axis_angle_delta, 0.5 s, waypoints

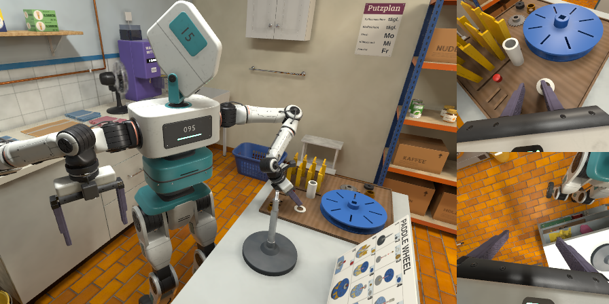R 328 -382 260, 0 0 -100, 0 100 0, 128. L 353 430 38, 20 58 -79, 95 -32 1, 44. Base. Camera 974 -443 768, -72 54 -44, 59 80 3

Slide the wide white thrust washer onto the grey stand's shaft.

right position: 0.0 -0.1 0.0
left position: 3.8 -1.3 2.2; rotation: 0.04 0.07 -1.00 3.1; gripper: 7.2
base: 0.0 0.0 0.0
